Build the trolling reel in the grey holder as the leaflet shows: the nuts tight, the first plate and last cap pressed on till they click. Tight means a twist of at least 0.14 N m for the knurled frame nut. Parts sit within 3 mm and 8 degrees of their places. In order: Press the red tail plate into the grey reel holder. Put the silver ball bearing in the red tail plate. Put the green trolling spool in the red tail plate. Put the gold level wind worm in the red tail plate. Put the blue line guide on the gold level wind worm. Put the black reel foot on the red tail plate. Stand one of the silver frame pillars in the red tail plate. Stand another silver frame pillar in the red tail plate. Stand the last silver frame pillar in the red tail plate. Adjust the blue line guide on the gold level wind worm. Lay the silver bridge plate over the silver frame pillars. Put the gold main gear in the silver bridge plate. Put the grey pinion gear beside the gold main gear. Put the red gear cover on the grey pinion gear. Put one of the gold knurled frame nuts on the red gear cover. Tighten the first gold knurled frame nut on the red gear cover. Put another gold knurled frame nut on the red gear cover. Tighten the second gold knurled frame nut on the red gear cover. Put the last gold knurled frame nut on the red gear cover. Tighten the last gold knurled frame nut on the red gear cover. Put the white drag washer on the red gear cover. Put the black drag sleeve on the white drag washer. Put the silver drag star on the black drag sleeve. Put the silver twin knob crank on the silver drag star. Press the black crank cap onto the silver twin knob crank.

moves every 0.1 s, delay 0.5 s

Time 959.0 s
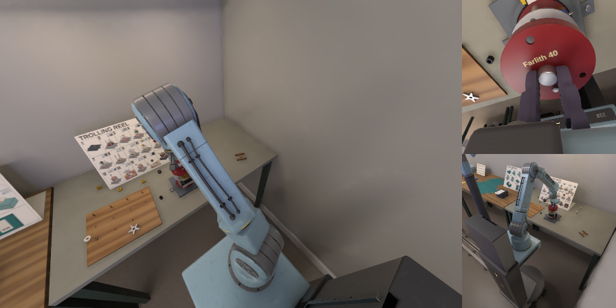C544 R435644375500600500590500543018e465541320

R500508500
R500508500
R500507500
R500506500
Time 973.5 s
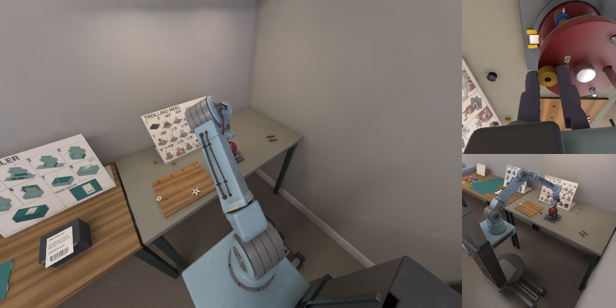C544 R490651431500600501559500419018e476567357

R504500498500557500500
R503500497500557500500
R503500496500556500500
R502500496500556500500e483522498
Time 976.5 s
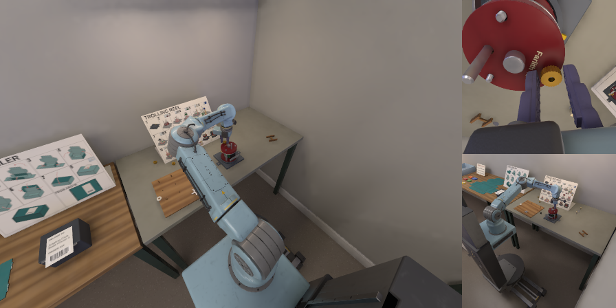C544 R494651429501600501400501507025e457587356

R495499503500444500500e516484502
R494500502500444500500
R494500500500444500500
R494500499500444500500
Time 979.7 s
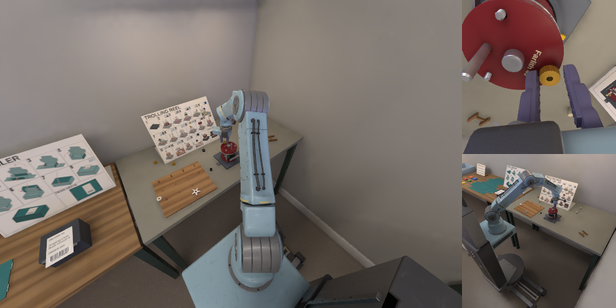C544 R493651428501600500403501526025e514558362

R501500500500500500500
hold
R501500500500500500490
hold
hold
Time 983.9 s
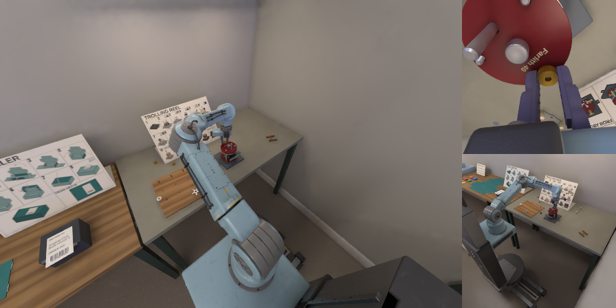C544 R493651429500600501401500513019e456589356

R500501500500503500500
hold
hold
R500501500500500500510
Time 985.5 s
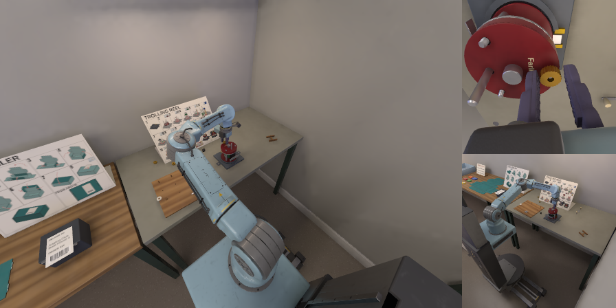C544 R493651427501600501413500549026e455591356

R497499504500444501500
R495500504500444500500
R494500504500442500500
R494500501500443500500
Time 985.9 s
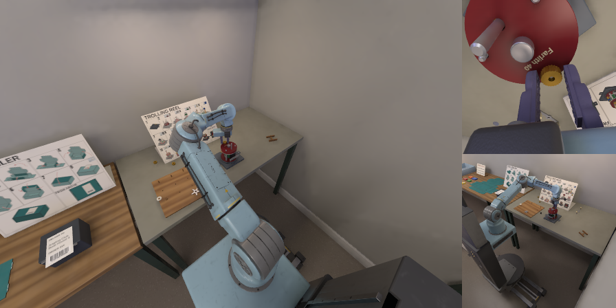C544 R494651430501600501406501467026e461582357

R494499500500444500500
R494500499500444500500
R494500498500443500500e513488500
R495500496500443500500
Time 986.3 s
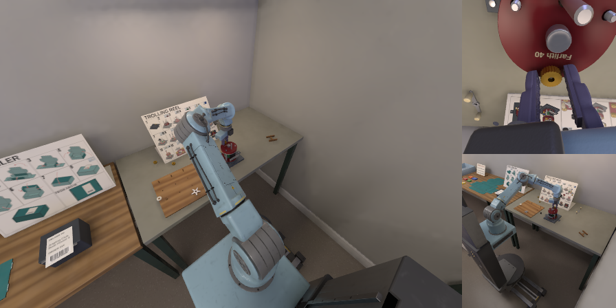C544 R492651432501600501463501407026e468574358

R496500495500444500500
R498500494500444500500
R498499494500444500500
R499500494500442500500
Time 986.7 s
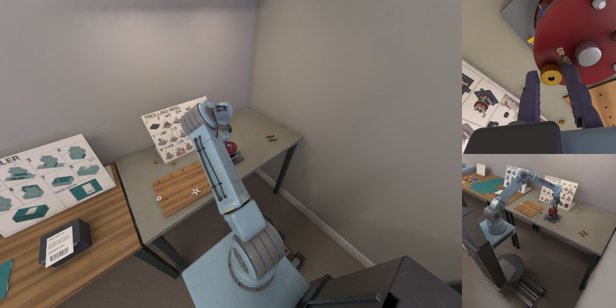C544 R490651432500600501545501411026e475568358

R501500494500444500500
R502500494500443500500
R503500495501443500500
R504500496501443500500
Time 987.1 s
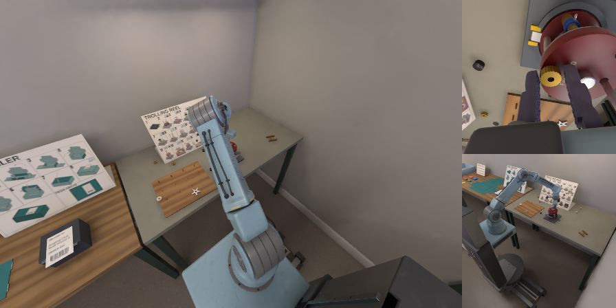C544 R488652430500600501597500475026e483562358

R505500496500443500500
R506500497500444500500e519496502
R506500499500443500500
R506500500500443500500
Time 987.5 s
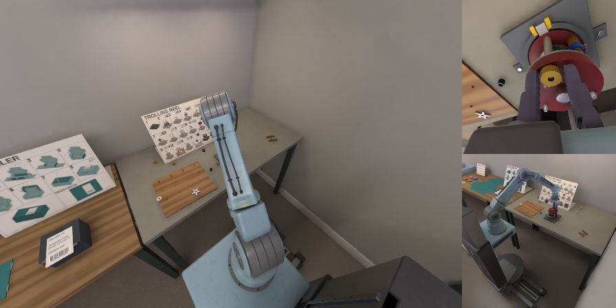C544 R488652427500600500583500557026e492558358

R506500502500443500500
R506500503500444500500
R505500504500442501500
R504500504500449501500
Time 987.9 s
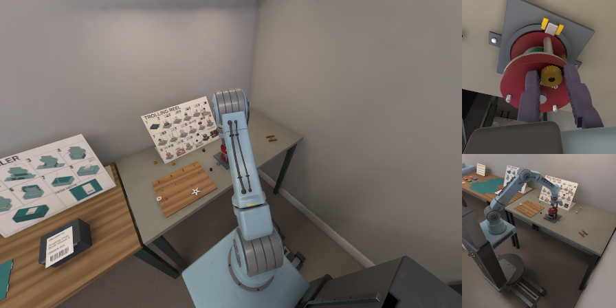C544 R490652426500600500512500599026e501556358

R501500504500458500500
R499500503500472500500
R500500502500487500500
hold
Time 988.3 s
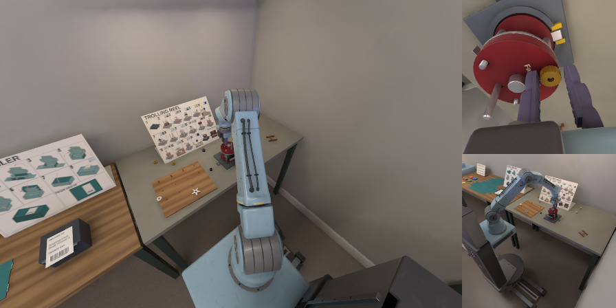C544 R493652427501600500433500574026e511557361

hold
hold
R499500499500500500489
hold
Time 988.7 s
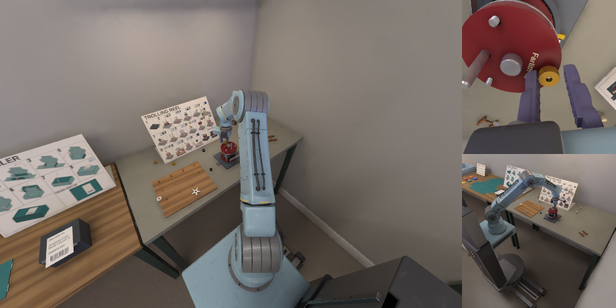C544 R493652428500600500404500529026e515559362

R500500500
hold
hold
hold
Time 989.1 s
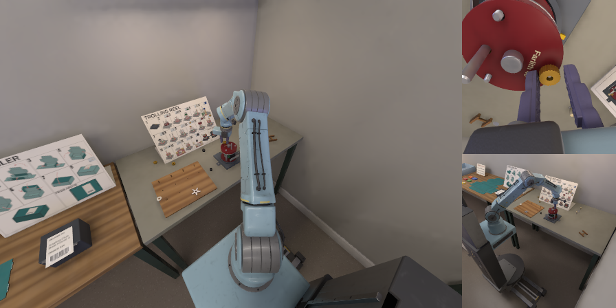C544 R493652428500600500404500528024e515559362

R501500500500500500490
hold
hold
hold
R500500500500508500500
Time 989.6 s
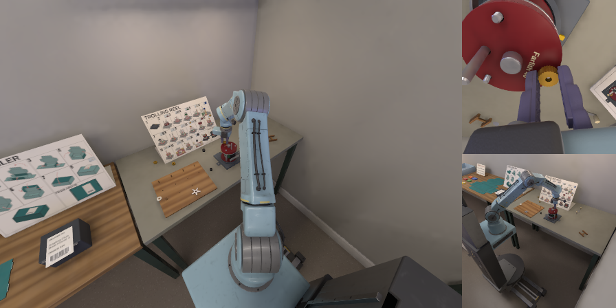C544 R493652428500600501404500528020e515559362

R499500499500522500500
R498500498500536500500
R497500497500547500500
R496500497500554500500
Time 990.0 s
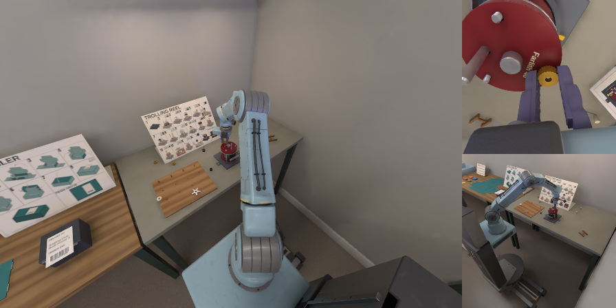C544 R493652428500600501404500528019e515559362

R496500498500557500500e477498495
R496500499500556500500e476499495
R496500500500557500500
R496500501500556500500
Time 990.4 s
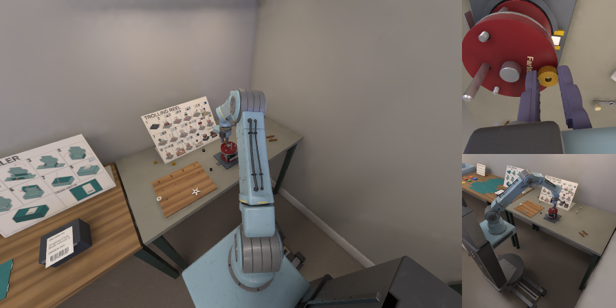C544 R492652427500600500428500570019e510557361

R496500501500557500500
R496500502499557500500
R497500503499557499500
R498500503499558499500
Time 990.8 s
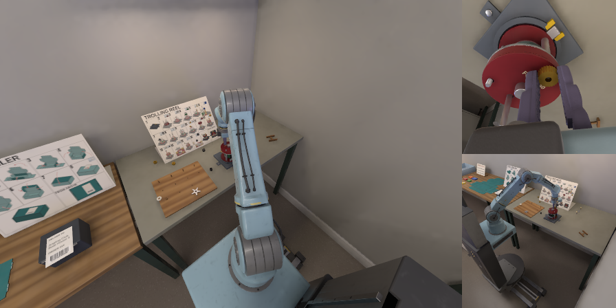C544 R491652427500600501505499600019e501556359

R498500504500557500500
R499500504500556500500
R500500504499556500500
R501500504499556500500e478513500
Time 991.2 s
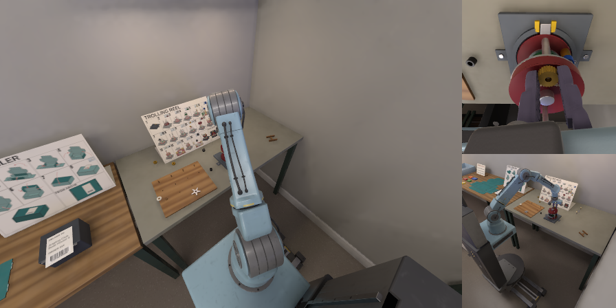C544 R489651428500600501578499562019e492558358

R502500503500557500500
R503500503500556500500
R503501502499557500500
R504500501499556500500
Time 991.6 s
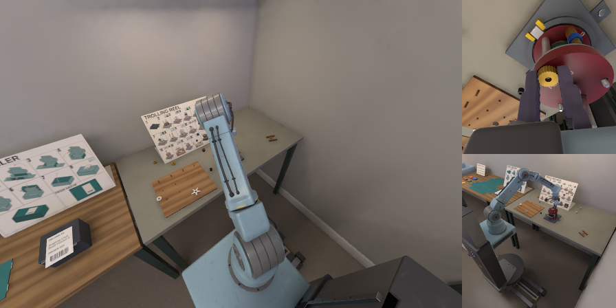C544 R489651430500600501598500482019e483562358

R504500500499555500500
R504501500499555500500
R504501499499556500500
R504501498499558500500e482519499
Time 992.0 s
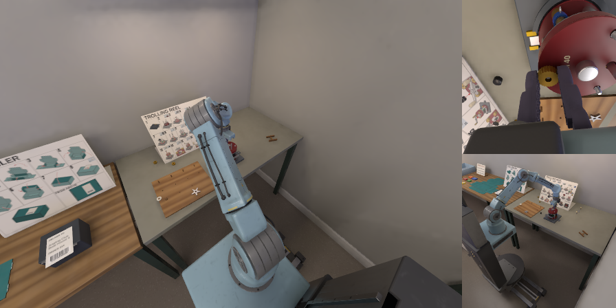C544 R490652431500600501551501414019e475568358

R503500497500556500500e481520498
R503500497500557500500
R502500496500557500500
R501500496500556500500
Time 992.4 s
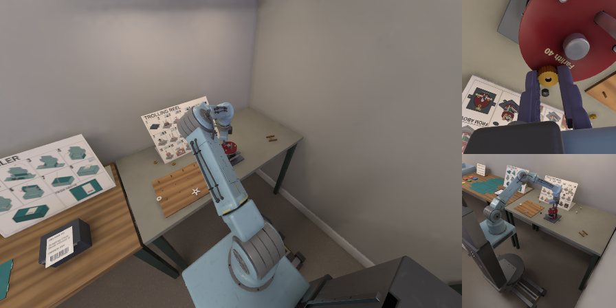C544 R492652431500600501469501405019e468574358

R500500496500556500500
R499500496499557500500
R499500496500556500500e486525499
R498500496500553500500
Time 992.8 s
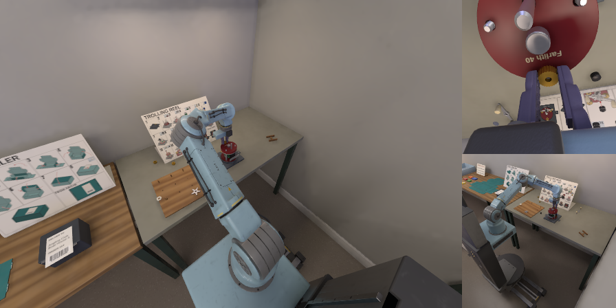C544 R493651430500600501408501460019e460582357

R498500498500542500500
R499500499500529500500
R499500500500513500500
R500500500
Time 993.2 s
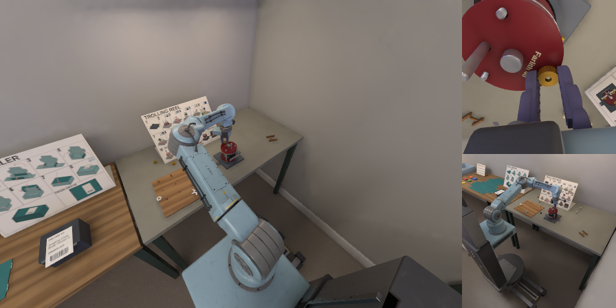C544 R493651428500600500409500542019e454591356

hold
hold
R500500500500499500510
R500500500500499500506
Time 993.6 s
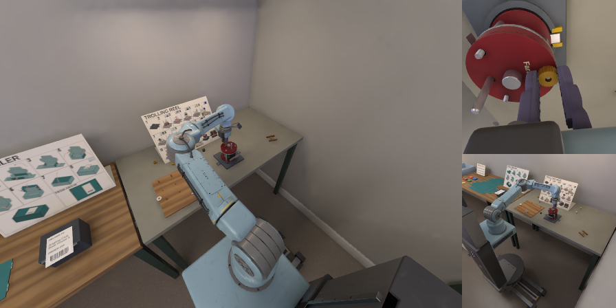C544 R492651427500600501436500577019e452597356

hold
hold
R501500501500492500500
R503500500500478500500
R505500502500463500500
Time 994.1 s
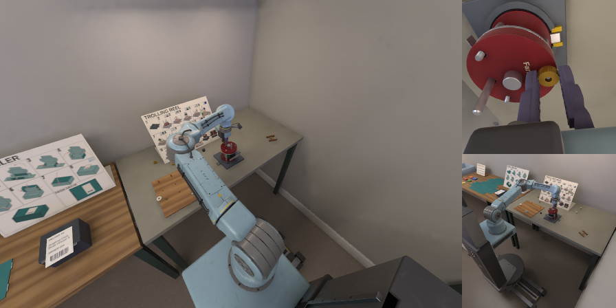C544 R492651427500600501436500577029e452597356

R505501504500451500500
R503501505500445500500
R501500506500443500500e513481502
R500499506500443500500
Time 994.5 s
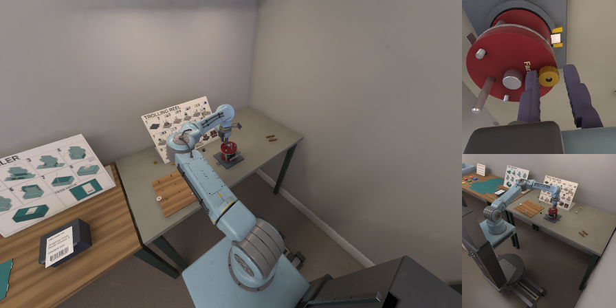C544 R493651427500600501426500567025e453595356

R499500506500444500500
R497499505500444500500
R496500504500444500500
R495500504500443500500
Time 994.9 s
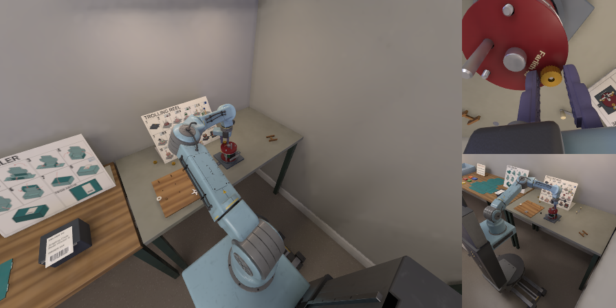C544 R494651429500600501400500495025e458586357

R494500503500443500500
R494500501500443500500
R493500500500443500500e513487500
R494499499500443500500e514487500
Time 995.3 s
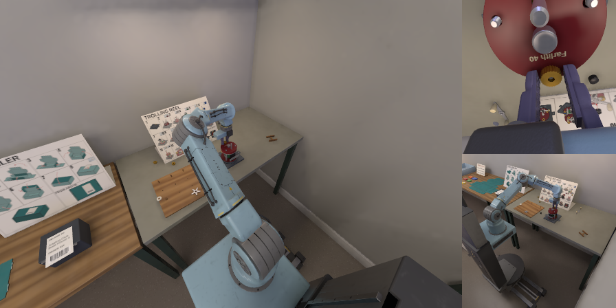C544 R493652431501600501438501422025e465578358

R494500497499442500500e515487500
R496499496500442500500
R496500495500444500500
R497500494500444500500
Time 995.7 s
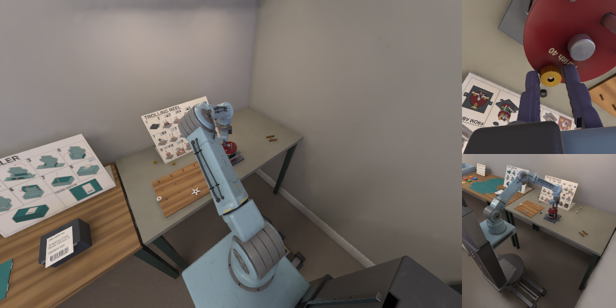C544 R490652432501600501517501402025e472571358

R498500494500443500500
R500500494500443500500
R501500494500444500500
R502499495500443500500
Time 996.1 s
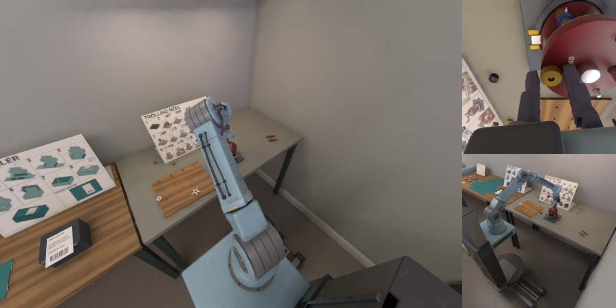C544 R488652431500600501586500449025e479565358

R503500495500443500500
R504500495500443500500
R506500496500443500500e520495501
R506500498500444500500e519496502
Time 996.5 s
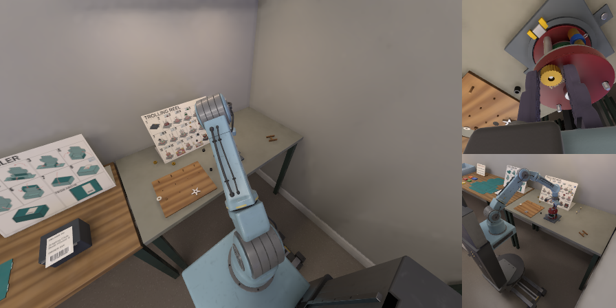C544 R488652428500600501595499532025e488560358

R506500499500443500500e521498503
R506500501500444501500e522499504
R506500502500443501500e523501504
R506500503500442500500
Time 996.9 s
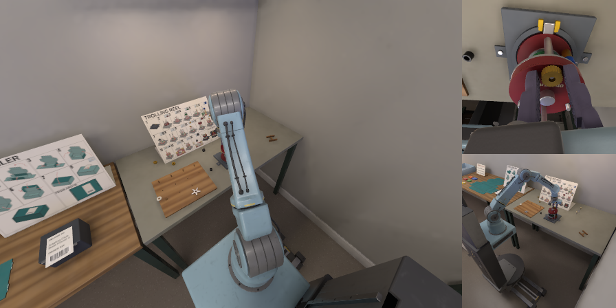C544 R490652426501600500539499592025e497557358

R505500504500443500500
R503500505500448500500
R501500504500458500500
R500500503500472500500
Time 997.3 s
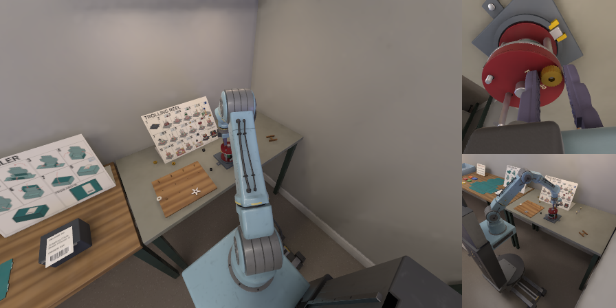C544 R492652426500600500456500590025e506556359

R500500501500487501500
hold
R499500500500500500500
hold
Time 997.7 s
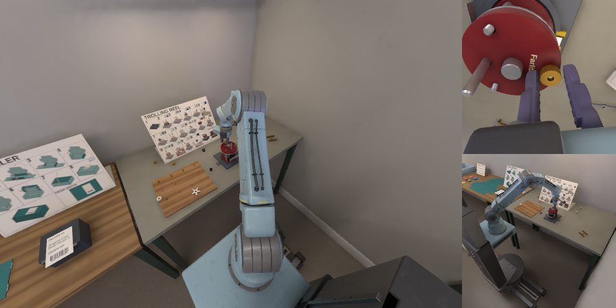C544 R493652428501600500406501534025e514558362

R500500500500500500489
hold
hold
hold
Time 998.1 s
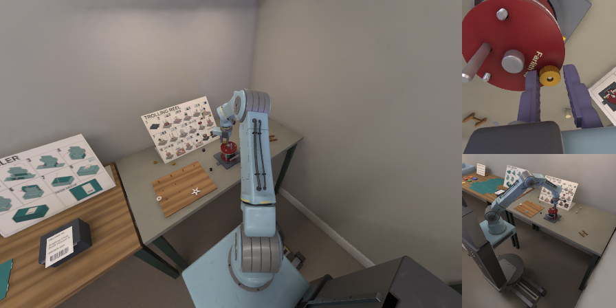C544 R493652428500600501403500523025e515559362

hold
hold
R501500500500501500490
hold
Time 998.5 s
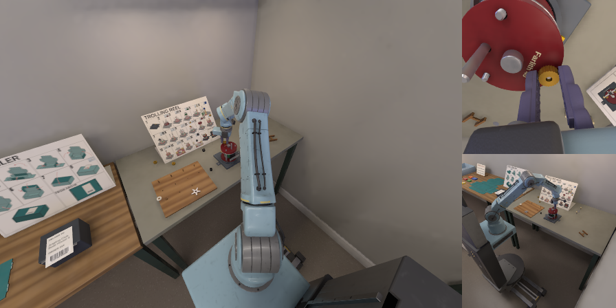C544 R493652428500600501403500523020e515559362

hold
hold
R500500499500507500500
R499500499500521500500
R498500498500536500500
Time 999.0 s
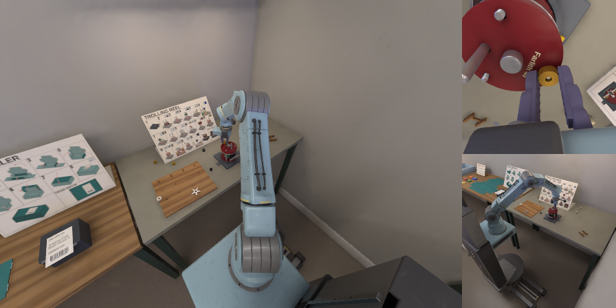C544 R493652428500600501403500524020e515559362

R497500497500548500500
R496500497500555500500
R496500498500557500500
R496500499499557500500
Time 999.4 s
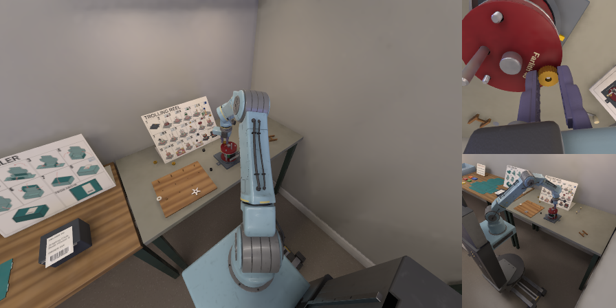C544 R493652428500600501407500537019e514558362

R495500500499557500500
R495500501500557499500
R496500501500557499500e474503497
R496500502499556500500e475505497
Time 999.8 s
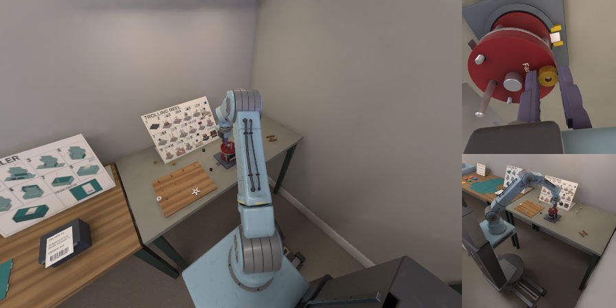C544 R492652427500600501459499591019e506557360

R497500503499558500500
R497500503499556500500
R498500504499557500500
R499500504499557500500
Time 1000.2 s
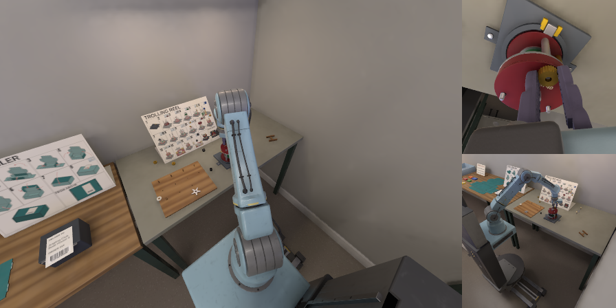C544 R490652427500600501542499591019e497557358

R500501504499557500500
R501501504500557500500
R502501504500557500500
R503501503499557500500
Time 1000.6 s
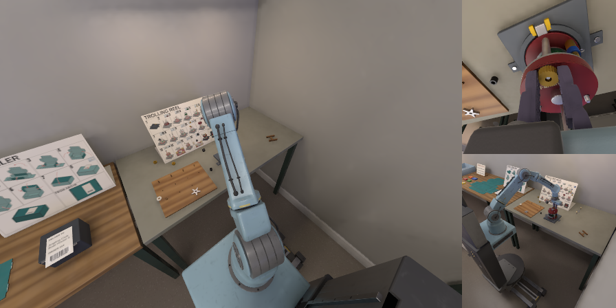C544 R489652428500600501596500528019e487560358

R503501502499558500500e479515500
R504501502500557500500
R504501501500557500500
R504501500499558500500
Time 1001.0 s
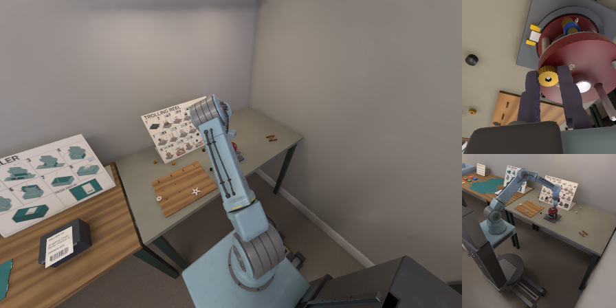C544 R489652430500600501584500446019e479564358

R504501499500556500500
R504501498500556500500
R503501497500557500500e482519499
R503501497500558500500
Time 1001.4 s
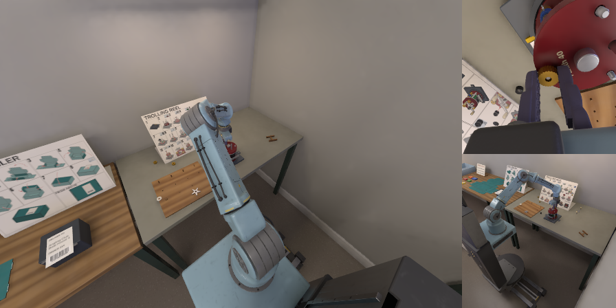C544 R491652431500600501513501401019e471571358

R502501496500556500500
R501501496500557500500
R500501495500557500500
R500501495500558500500e484525498
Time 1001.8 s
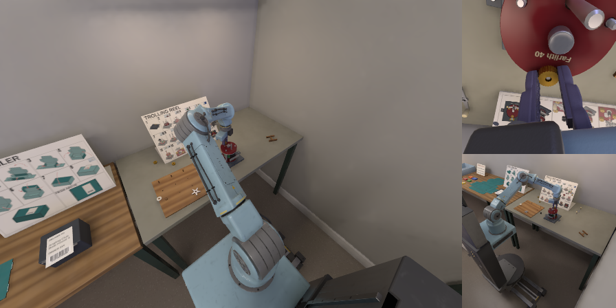C544 R492652431500600501434501425019e464578357

R499501495500557500500e485526498
R498501496500552500500e488524499
R498501497500543500500
R498500498499530500500
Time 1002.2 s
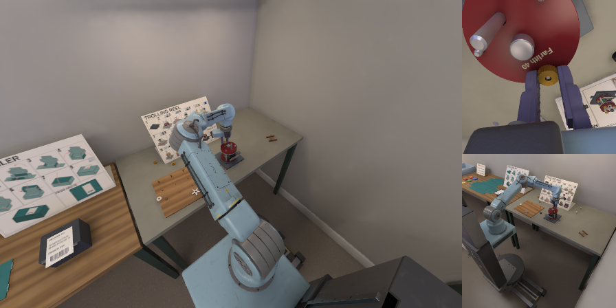C544 R493652429500600501400500500019e458586356

R499500499499515500500
R500501499500505500500
hold
hold
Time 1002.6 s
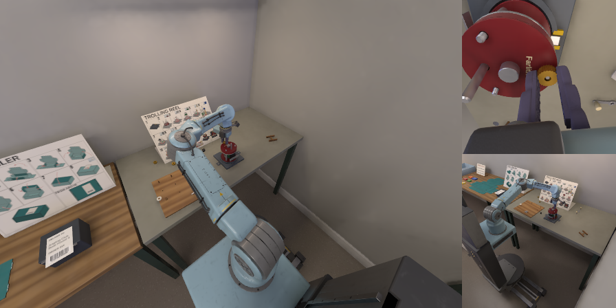C544 R492651428500600501426500567018e452596356

R500501500500500500510
R500501500500500500508
hold
hold
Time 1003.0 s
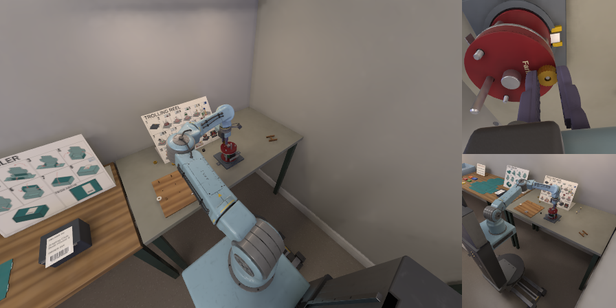C544 R492651427500600501435500576018e452597356

R500500500
R501499499
R501497499
R501494499
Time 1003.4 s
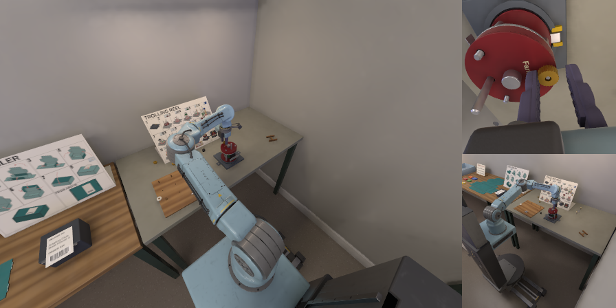C544 R492651427501600501436500577026e452597356

R501489499
R500485500
R500484500
R500487500
R500492500
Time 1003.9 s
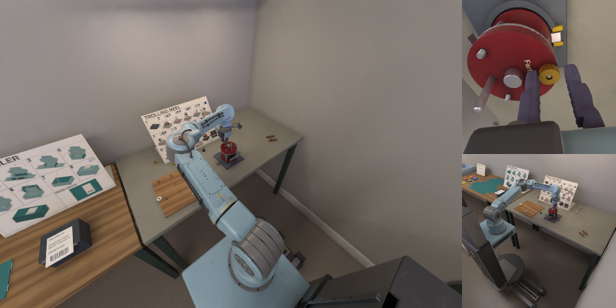C544 R493650427501600501435500576026e452596356

hold
hold
hold
R500500500
